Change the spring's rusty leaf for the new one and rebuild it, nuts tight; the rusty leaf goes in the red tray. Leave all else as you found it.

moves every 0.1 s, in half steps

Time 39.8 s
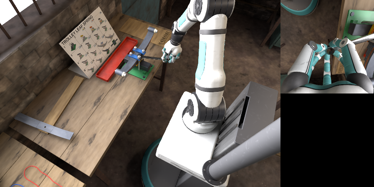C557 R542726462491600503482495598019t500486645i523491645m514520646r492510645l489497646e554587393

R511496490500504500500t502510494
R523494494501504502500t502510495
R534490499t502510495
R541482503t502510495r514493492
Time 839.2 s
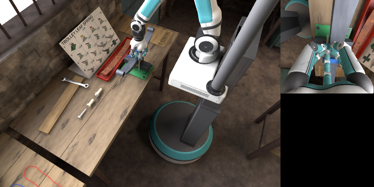C557 R493724468501600500486500599013t500486646i514495645m510512645r491512646l487496645e547577448

R503496503501604502500
R503496503501604502500
R503496503500602500500
R503496503500602500500
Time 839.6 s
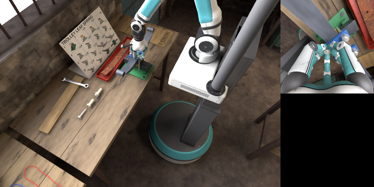C557 R493724468500600500561500579013t500486646i514495645m510512645r491512646l486495645e547577448

R505496502500604500500
R505496502500604500500
R505496502500596500500
R505496502500586500500
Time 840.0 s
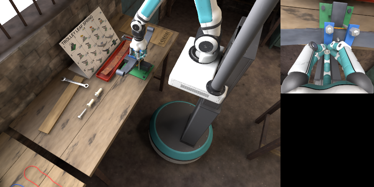C557 R493724468500600500599500515013t500486646i514495645m509512645r491512646l486495645e547577448

R505496502500560500500
R504496501500526500500
hold
hold
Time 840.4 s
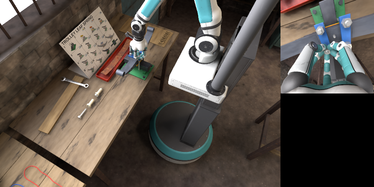C557 R493724468500600500599500487013t500486646i513495645m509512645r491512646l486495645e547577448

Rt500506497i494503497m496495497r506494496l506502497
R505496502500496500500t500502499i498501499m499499499r502498499l502501499
Rt500499500i501500500m500501500r500501500l499500500
R504498501500496500500
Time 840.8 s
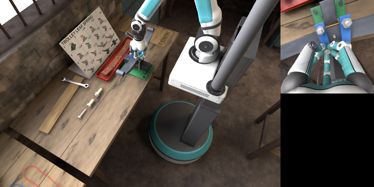C557 R493724468500600500599500489016t500484647i515495645m510513645r490513646l485495646e547577448

R504498501500496500500t500499499m501501499r500501499l500500499
R504498501500490500500i501500499r500501499l499500499
R503498501500454500500t500497500i503499500m502503500r498503500l497499500
R503498501500416500500t500493500i507498500m503505501r497505500l494498500
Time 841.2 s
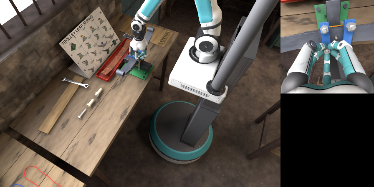C557 R493724468500600500599500514020t500482646i516494645m511515645r489515646l483494646e547577448

R503498501500400500500i506498502l494498501
R503498501500396500500r498503501l496499501
R503498501500396500500m501501501
R503498501500398500500t500500501
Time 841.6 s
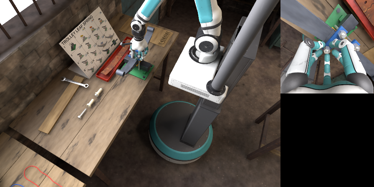C557 R493724468500600500560500580030t500477646i522493647m513518646r486518647l478493647e547577448

R503498501500398500500
R503498501500396500500
R503498501498396501500
R504500501498396501500
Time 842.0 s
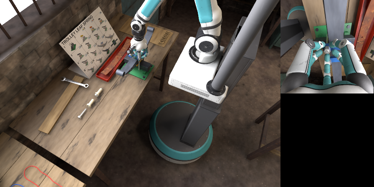C557 R493724468500600500485500599030t500477647i522493647m513518646r486519647l478493647e547577448

R503500501500398500500
R503498501500398500500
R503498501500396500500
R503498501500396500500
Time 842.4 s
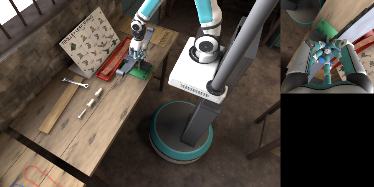C557 R493724468500600500419500559030t500477647i522493647m513518646r486519647l478493647e547577448

R502498499500398500500
R502498499500398500500
R503498501500396500500
R503498501498396501500
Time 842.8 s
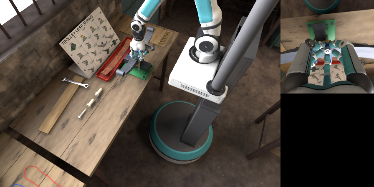C557 R493724468500600500401500484030t500477647i522493647m513518646r486519647l478493647e547577448

R503498501498396501500
R504500501500398500500
R504500501501398502500
R503498501501396502500
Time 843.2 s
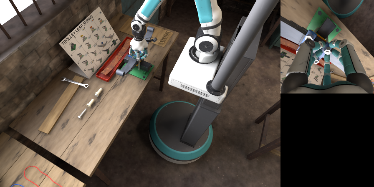C557 R493724468500600500441500419030t500477647i522493647m513518646r486519647l478493647e547577448

R503498501500396500500
R503498501500396500500
R503498501500398500500
R503498501500398500500
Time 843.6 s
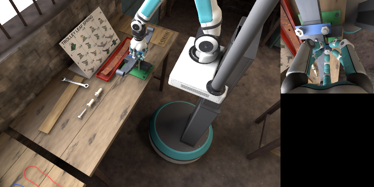C557 R493724468500600500516500401030t500477647i522493647m513518646r486519647l478493647e547577448

R503498501500402500500
R503498501500412500500
R502498499501440502500
R502498499501476502500
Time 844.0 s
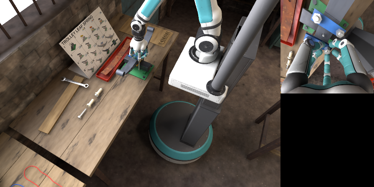C557 R493724468500600500565500424030t500477647i522493647m513518646r486519647l478493647e547577448

R504498501500496500500
hold
Rt500501500r501500500
Rt500505500i496502500m498497500r503497500l504501500
R503500501500502500500t500506500i495502500m497496500r503496500l505502500
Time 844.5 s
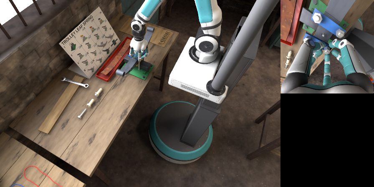C557 R493724468500600500565500424026t500480647i520493647m513517646r487518647l479493647e547577448

Rt500506500r503495500
R503498501500504500500t500505500i495502500m497496500r503495500l505502500
Rt500501499i499500499m500499499r501499499l501500499
R503498501500504500500t500504498i494502497m497496498r504495497l506502497
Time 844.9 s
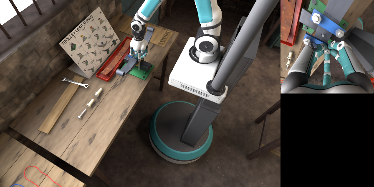C557 R493724468500600500563500423018t500484647i516495646m510514646r490514647l483495647e547577448

Rt500507496i491503495m494493495r506491494l510503494
R503498501500502500500t500506497i493502497m496494497r505493496l508503496
R503498501501530502500t500506497i494502497m496495497r505492495l509503496
R503498501501572502500i494502496m496494496r505491494l509503495
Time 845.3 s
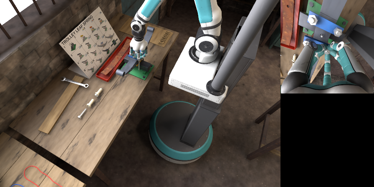C557 R493724468500600500548500412014t500486646i513496645m509512645r491514646l485495646e547577448

R503498501498596501500t500506497i493503496m495494496r505490494l509503495
R503498501498602501500t500507496i491503495m494493495r506489493l511503494
R503496501500602500500t500509495i489504494m492491494r507487492l512504493
R503496501500602500500
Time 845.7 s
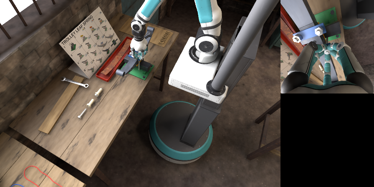C557 R493724468500600500474500404013t500486646i513496645m509511645r492514646l485495645e547577448

R503496501500604500500
R503496501500604500500
R503496501500602500500
R503496503500602500500
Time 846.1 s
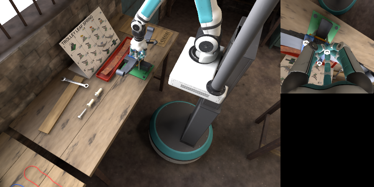C557 R493724467500600500413500451013t500486646i513496645m509511645r492514646l485495645e547577448

R503496503500604500500
R503496503500604500500m492491493r506486492l512505493
R503496503500602500500
R503496503500602500500
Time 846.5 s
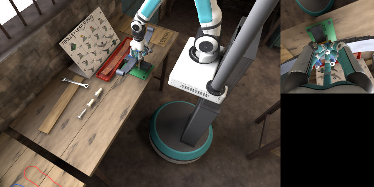C557 R493724467500600500404500527013t500486646i513496645m509511645r492513646l486495645e547577448

R503496503500604500500
R503496503500604500500
R503496503500604500500
R503496503500604500500
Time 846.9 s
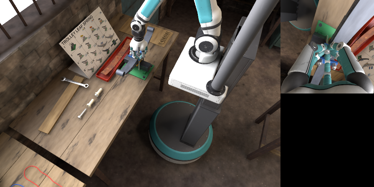C557 R493724467500600500452500587013t500486646i513496645m509511645r492513646l486495646e547577448

R505496502500602500500i489505493m491492493r505486492l511505493
R505496502500602500500
R505496502500604500500
R505496502500604500500
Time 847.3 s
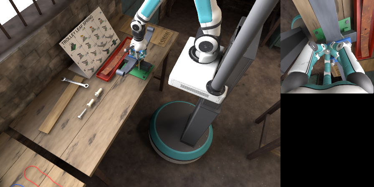C557 R493724468500600500528500596013t500486646i513496645m509511645r491513646l485495646e547577448

R505496502500602500500
R505496502500602500500
R505496502500604500500
R504496501500604500500
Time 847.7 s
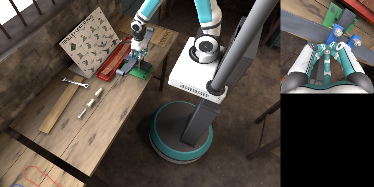C557 R493724468500600500588500548013t500486646i512496645m508511645r491513646l485495646e547577448

R504496501500600500500
R504494501500590500500
R504494501500572500500
R504496501500540500500
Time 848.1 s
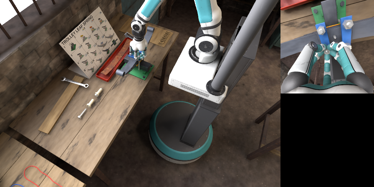C557 R493724468500600500599500489013t500486646i512496645m508511645r491513646l485495646e547577448

hold
Rt500508496i491504494m493494495r504488493l510506494
Rt500509495i490504493m492493494r505487492l512507493
Rt500506497i493503496m495495496r504491495l508504496
R504494501500498500500t500501499i498501499m499499499r501498499l502501499
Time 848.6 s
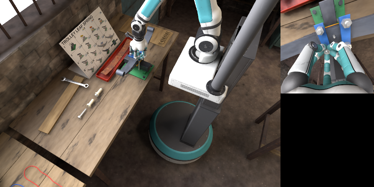C557 R493724468500600500599500488013t500486646i512496645m508511645r490513646l485495646e547577448

Rt500499500i501500500m501500500r500501500l500500499
R504496501500496500500m500501500l499500500
Rt500500499i501500500m500501500r500501500
R503498501500498500500t500500499m500501500r499501500l499500500
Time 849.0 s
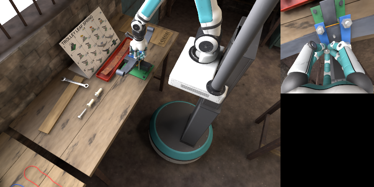C557 R493724468500600500599500490017t500484646i514495645m509512645r490514646l483494646e547577448

R503498501500484500500t500497500i503499500m502503500r498503500l497499500
R502498499500446500500t500493500i506498501m504505501r497504500l494499500
R502498499500412500500t500493500i506498501m504505501
R503498501500398500500t500496500i505498501l497500500
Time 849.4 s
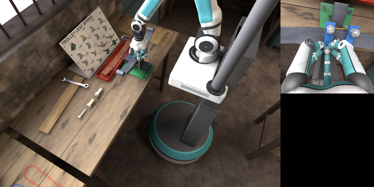C557 R493724468500600500593500537028t500477646i519494646m512517646r487518646l478493646e547577448

R503498501500396500500
R503498501500398500500r499501500
R503498501500398500500i501500500m501501500
R503498501500396500500
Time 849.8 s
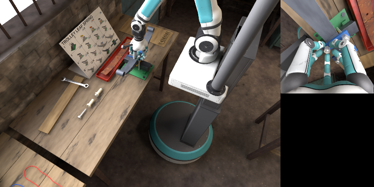C557 R493724468500600500540500592030t500477646i521493646m513518646r487519646l478493646e547577448

R503498501500396500500
R503498501500398500500
R503498501498398501500
R504500501498396501500
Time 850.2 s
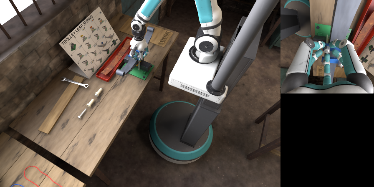C557 R493724468500600500463500593030t500477646i522493646m514519646r486519646l478493646e547577448

R504500501500396500500
R503498501500396500500
R503498501500396500500
R503498501500398500500
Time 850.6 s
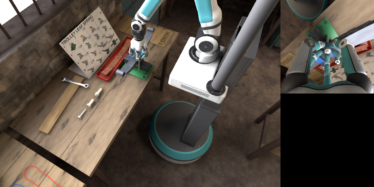C557 R493724468500600500408500538030t500477646i522493646m514519646r486519646l478493646e547577448

R503498501500398500500
R503498501500396500500
R503498501500396500500
R502498499500398500500
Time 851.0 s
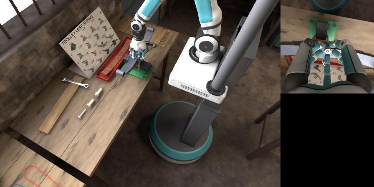C557 R493724468500600500408500462030t500477646i522493646m514519646r486519646l478493646e547577448

R502498499500398500500
R503500501501396502500
R503500501501396502500
R503498501500398500500
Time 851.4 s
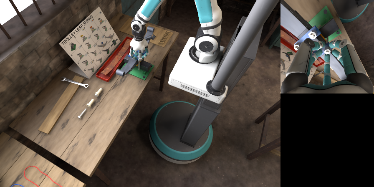C557 R493724468500600500462500407030t500477646i522493646m514519646r486519646l478493646e547577448

R503498501500398500500
R504498501500396500500
R504498501500396500500
R503498501500406500500
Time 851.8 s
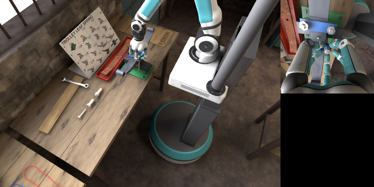C557 R493724468500600500538500408030t500477646i522493646m514519646r486519646l478493646e547577448

R503498501500418500500
R503498501500446500500
hold
hold
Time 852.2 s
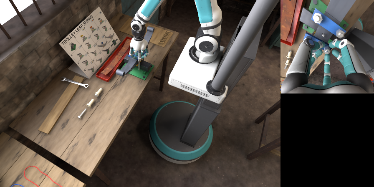C557 R493724468500600500565500424030t500477646i522493646m514519646r486519646l478493646e547577448

hold
Rt500504500i497501500m498498500r502497500l504501500
R503498501500504500500i496501500m496495500r503496500
Rt500504500m498497500l504501500
R503500501500504500500t500504500i496501500m498497500r503496500l505502500
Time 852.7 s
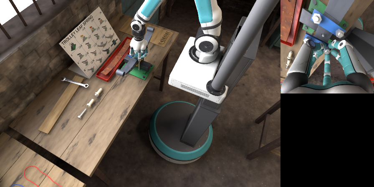C557 R493724468500600500564500423022t500481646i518494646m511515646r489515647l481494647e547577448

Rt500504500i496502500m498497500r503496500l505502500
R502498499501502502500t500504500i496502500
R502498499501510502500t500500499i499501499m499500500r501498499l502501499
R504498501500546500500t500503498i495501497m497497497r503495496l506502496
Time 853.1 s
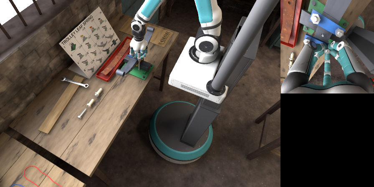C557 R493724468500600501557500418017t500484646i515495646m510513646r491513647l484495647e547577448

R504498501498584501500t500506496i491503494m495493494r506491493l510503493
R503498501498600501500t500507496i490503494m494492494r506490493l512503493
R503498503500602500500t500507496i490504494r506489493l513503492
R503496503500602500500t500508496i489504494m494492495r506488493l514504492
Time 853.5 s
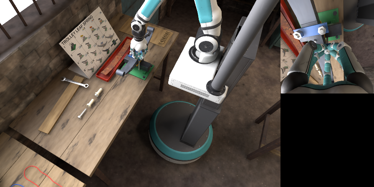C557 R493724468500600500485500401013t500485645i513496645m508512644r492513645l485496646e547577448

R503496501500604500500l514503492
R503496503500604500500
R503496503500602500500t500507496
R503496501500604500500m493492494r506487492
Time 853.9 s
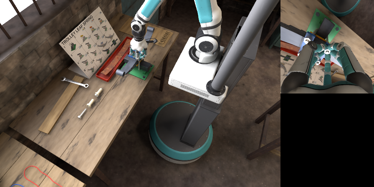C557 R493724468500600500419500441013t500486645i513496645m509512644r493513645l485496646e547577448

R503496501500604500500
R503496503500602500500
R503496503500602500500
R503496503500604500500
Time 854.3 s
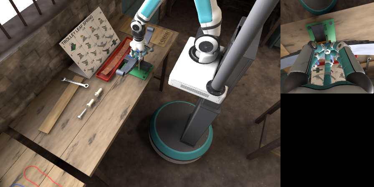C557 R493724468500600500401500515013t500486645i513496645m509512644r493513645l485496646e547577448

R503496503500604500500
R503496503500604500500i489504493r504487492
R505496502500602500500
R505496502501602502500
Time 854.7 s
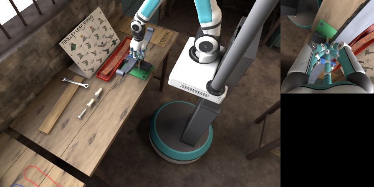C557 R493724468500600500441500581013t500485645i513496645m509511644r493512645l485496646e547577448

R505496502500604500500
R505496502500604500500
R505496502500602500500
R504494501500602500500m493494495r504488494l513504493
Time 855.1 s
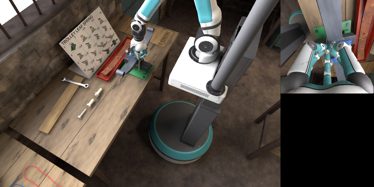C557 R493724468500600500516500599013t500485645i513495645m508511644r492512645l485495646e547577448

R504494501500604500500
R504496501500604500500
R504496501500602500500
R504494501500602500500
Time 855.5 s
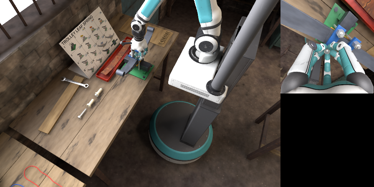C557 R493724468500600500581500558013t500485645i513496645m508511644r492512646l485495646e547577448

R504496501500604500500
R504496501500598500500
R503494501500586500500
R503494501500560500500
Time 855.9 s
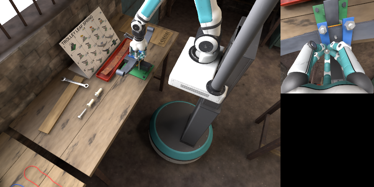C557 R493724468500600500600500494013t500485645i513496645m508511644r492512646l485495646e547577448

R503496501500526500500
Rt500507497i492503495m496495497r503490494l512504493
Rt500505497i494503496m497497498r502491495l510503494
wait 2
R504494501
R504492501
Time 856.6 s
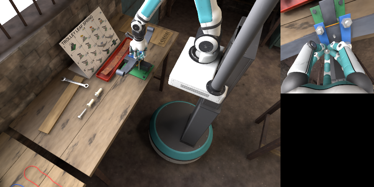C557 R493724468500600500599500488014t500485645i513496645m508512644r491512646l484495646e547577448

hold
Rt500507496i491503495m496495497r504490494l512504493
Rt500508496i490503494m495494496r505488493l514505492
Rt500509495m494493495
R503498501
hold
Ri490503494l514505491
hold
Rt500507496i492503495m496495496r504490494l512504493
R503494501t500503499i497501499m498498499r502496498l504502498
R504492501500498500500t500499500i501500500m500501500r499500500l499500500
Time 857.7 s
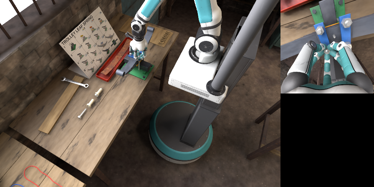C557 R493724468500600500599500488013t500485645i513496645m508512644r491512646l484495646e547577448

R504492501500496500500
R503494501500496500500m501501500r499500500
Rt500500499i501500500r500501500l500500499
R503498501500492500500t500498500i503499500m502502500r499502500l498499500
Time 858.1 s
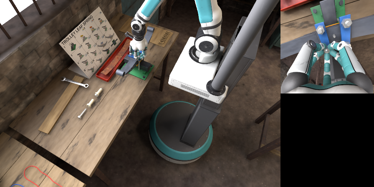C557 R493723468500600500600500490017t500483645i515496645m509513645r490513646l482495646e547577448

R503498501500458500500t500496500m502503500r498504500l496498500
R503498501500420500500r498503500
R504498501500402500500i503499501m502502501r498503500
R504498501500396500500t500498501i503499501m502503501r498502500
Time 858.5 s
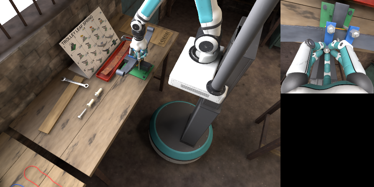C557 R493723468501600500592499540024t500479645i518495645m510515645r488516646l479493646e547577448

R503500501499396503500i504498501m503503501r498502500
R503500501498398501500t500498501
R503498501500398500500i502499501m502502501
R502498499500396500500
